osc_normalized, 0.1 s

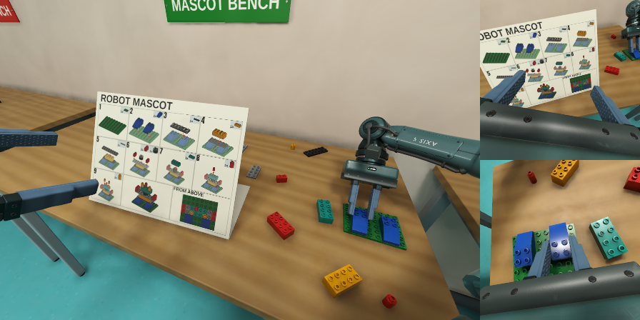R 337 -406 34, -52 42 -74, 64 77 -1, 30. L 403 141 256, 61 -67 -42, -79 -54 -28, 110. Base. Camera 112 -25 415, 79 -25 -57, -30 -95 0

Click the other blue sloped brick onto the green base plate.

[0.000, 0.000, -0.013, 0.000, 0.000, 0.000, 1.00, 0.000, 0.000, 0.000, 0.000, 0.000, 0.000, -1.00, 0.000, 0.000, 0.000]
